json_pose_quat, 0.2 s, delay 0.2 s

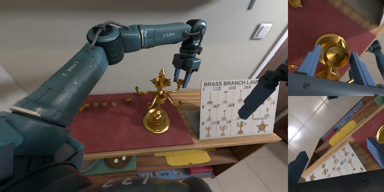R 320 -148 343, 0 0 -100, 0 100 0, 110. L 555 60 258, 1 0 -100, -66 -76 -1, 53. Base. Head 26 37. Camera 107 38 487, 72 35 -60, 44 -90 0
{"right": {"position": [0.320, -0.148, 0.343], "rotation": [0.000, 0.000, -1.000, 0.000], "gripper": 0.110}, "left": {"position": [0.555, 0.060, 0.258], "rotation": [0.003, -0.937, 0.350, -0.002], "gripper": 0.053}, "base": [0.000, 0.000, 0.000], "head": [0.451, 0.649]}

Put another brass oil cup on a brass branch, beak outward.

{"left": {"position": [0.555, 0.060, 0.266], "rotation": [0.003, -0.937, 0.349, -0.002], "gripper": 0.058}}
